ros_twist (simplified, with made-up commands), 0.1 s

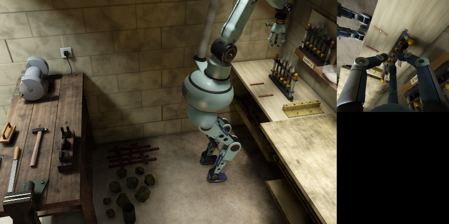R 401 160 1007, 1 0 -100, 100 0 1, 26, tips 0 -21 146, 18 10 147, -18 11 146. Base. Camera -709 -1612 1963, 16 77 -62, 98 -20 0

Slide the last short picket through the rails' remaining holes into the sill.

twist: {linear: {x: -0.010, y: 0.000, z: -0.022}, angular: {x: -0.03, y: 0.03, z: 0.00}}
gripper: {position: 0.026}
thumb: {thumb_x: 0.000, thumb_y: 0.000, thumb_z: 0.000}
index: {index_x: 0.000, index_y: 0.000, index_z: 0.000}
middle: {middle_x: 0.000, middle_y: 0.000, middle_z: 0.000}
cmd_vel: {linear: {x: 0.000, y: 0.000}, angular: {z: 0.00}}
